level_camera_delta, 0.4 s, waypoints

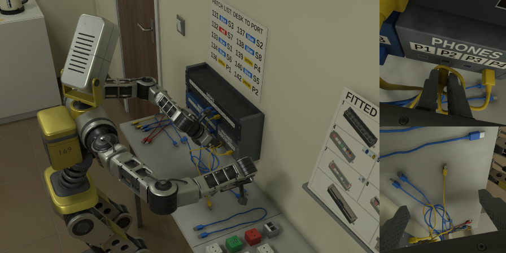R 125 1060 1130, -22 85 48, -90 0 -43, 100. L 108 1067 1405, 64 70 30, 42 0 -91, 14. Base. Camera 1245, 0 57 82, 100 0 0

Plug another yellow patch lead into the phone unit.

R500500500 L508500504500500500486 B500500500
